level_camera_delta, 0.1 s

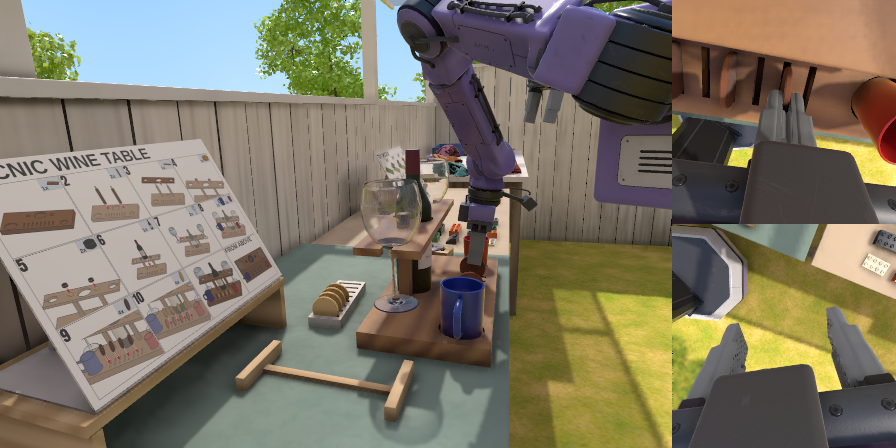R 502 28 1121, -21 98 -4, -17 1 98, 70. L 283 309 904, -12 99 5, 36 0 93, 5. Base. Camera 1153, -1 24 97, 100 5 0

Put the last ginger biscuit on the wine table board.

R500500500 L500507500500500500501
